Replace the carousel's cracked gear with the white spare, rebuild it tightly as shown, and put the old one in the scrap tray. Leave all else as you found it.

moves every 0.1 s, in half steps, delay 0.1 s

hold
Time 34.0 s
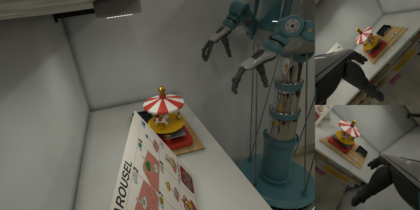C527 R564572500500600500400500491096t515488623i521606624m504606625e634558548 L575584428500600500600500509096t515512623i521394624m504394625e667552410

Re490500510
Re475500526
Re466498532
hold
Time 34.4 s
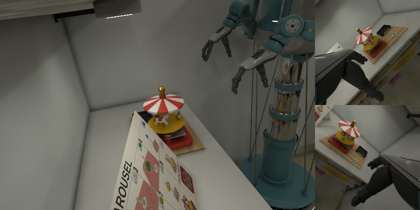C527 R564572500500600500400500491096t515488623i521606624m504606625e632558550 L575584428500600500600500509096t515512623i521394624m504394625e667552410

hold
hold
B501501501
B505508504
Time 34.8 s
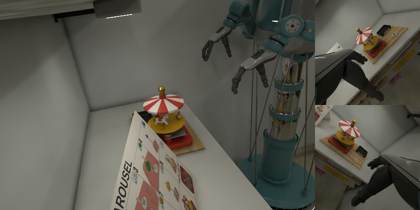C527 R564572500500600500400500491096t515488623i521606624m504606625e630558553 L575584427500600500600500509096t515512623i521394624m504394625e667551410

B512520509
B520532514
B526542519
B529547521
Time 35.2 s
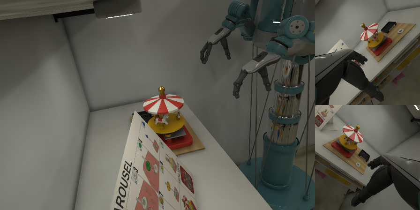C527 R559572487500600500401500488096t515488623i521606624m504606625e624558544 L572584415500600500599500512096t515512623i521394624m504394625e665551402

B529548522
B527545521
B523539518
B518529513
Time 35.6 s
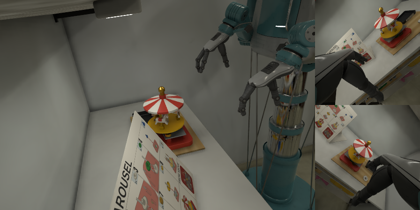C527 R549572459500600500402500481096t515488623i521606624m504606625e611558520 L567584388500600500598500519096t515512623i521394624m504394625e661551382

B510516507
hold
hold
hold
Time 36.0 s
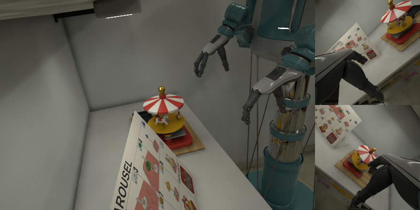C527 R547572450500600500402500480096t515488623i521606624m504606625e606558510 L566584380500600500598500520096t515512623i521394624m504394625e660551373

hold
hold
hold
hold
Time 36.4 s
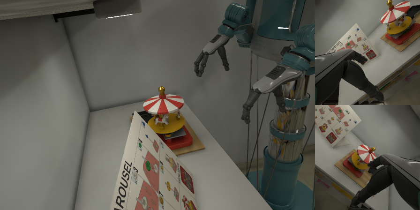C527 R547572451500600500402500480096t515488623i521606624m504606625e606558511 L566584380500600500598500520096t515512623i521394624m504394625e660551374

hold
R499506499 L500506500
R500516500e500516500 L500516500e500516503
R501530501e499532499 L500528500e500532503
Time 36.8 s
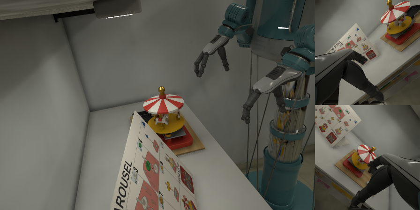C527 R547573451500600500402500480096t515488623i521606624m504606625e606558511 L566585380500600500598500520096t515512623i521394624m504394625e660551374

R500540500e499542499 L500540500e500542503
R499548499e501542501 L500548500e501542504
R500554500e503544503 L500556500e503542506
R501550501e500544503 L500550500e500542503
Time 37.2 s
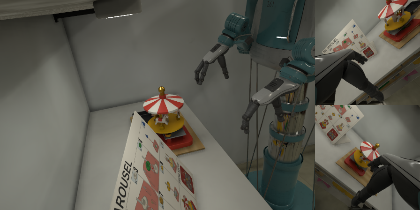C527 R547581451500600500402500480096t515488623i521606624m504606625e606565511 L566593380500600500598500520096t515512623i521394624m504394625e660559374

R500544500e497544500 L500542500e499542501
R500540500e499544499 L499540499e499542501
R500542500e499544499 L500544500e499542501
R500544500e499544499 L500544500e500542500
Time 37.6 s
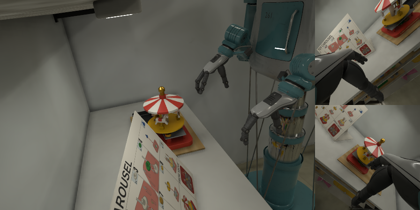C527 R547592451500600500402500480096t515488623i521606624m504606625e606575512 L566604380500600500598500520096t515512623i521394624m504394625e660568375

R500544500e499544499 L500542500e499542501
R500542500e499544499 L500542500e499542501
R500544500e497544500 L500544500e500542503
R500544500e497544500 L500544500e499542501
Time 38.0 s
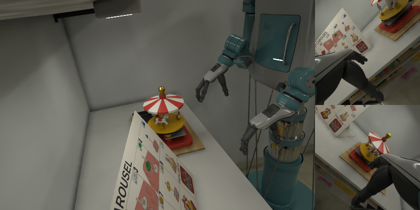C527 R547601451500600500402500480096t515488623i521606624m504606625e606584512 L566613380500600500598500520096t515512623i521394624m504394625e660577375

R500544500e499544499 L500544500e499542501
R500544500e499544499 L500544500e500542503
R500542500e499544499 L500542500e500542503
R500538500e496544499 L500538500e499542501
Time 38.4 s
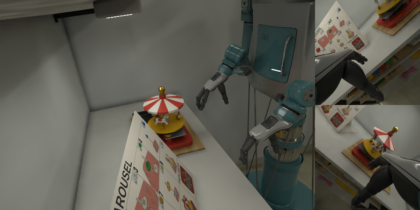C527 R547611451500600500402500480096t515488623i521606624m504606625e606594512 L566623380500600500598500520096t515512623i521394624m504394625e660586376

R500528500e493544493 L500530500e497542500
R500516500e494528494 L500518500e499528501
R500506500
hold
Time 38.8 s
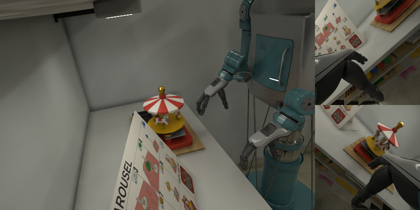C527 R547616451500600500402500480096t515488623i521606624m504606625e605602511 L566628380500600500598500520096t515512623i521394624m504394625e660594376

hold
hold
hold
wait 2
Ri501500500m501500500
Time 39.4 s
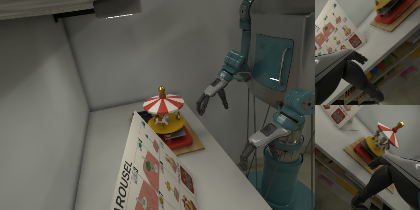C527 R547616451500600500402500480096t515488623i522605624m505606625e605602511 L566628380500600500598500520096t515512623i521394624m504394625e660594376

Ri502500500m502500500
Ri502500500
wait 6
Li501500500m501500500
Li502500500m502500500
Li502500500
hold
hold
hold
hold
Re489500506
Re455498526
